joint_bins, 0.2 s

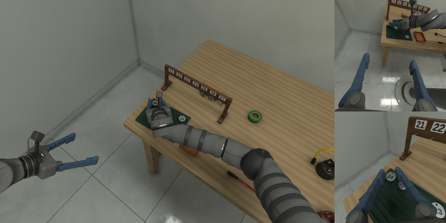R joints 57 3 -82 73 19 -69 -90, 706 113 55, 84 19 -51, 25 -97 6, 31. L joints 34 106 -65 131 127 -13 137, 415 349 155, 59 -52 -62, -63 -77 5, 124. Camera 132 42 829, 56 1 -83, 3 -100 0

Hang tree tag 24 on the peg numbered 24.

132 142 115 150 114 112 115 60 128 128 128 128 128 128 128 255
